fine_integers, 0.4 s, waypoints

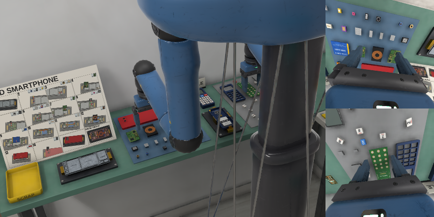R 478 -252 35, 0 0 -100, 0 100 0, 61. L 373 239 82, 0 0 -100, 0 100 0, 94. Base. Camera -842 538 1006, 79 -23 -57, -34 -94 -9
47793,-25199,3509,54,-31371,-8,6150,37307,23931,8234,0,-31413,0,9400,0,0,0

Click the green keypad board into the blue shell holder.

47686,-25061,1813,52,-31380,13,6150,37300,23907,8256,0,-31413,-3,9400,14,1,0
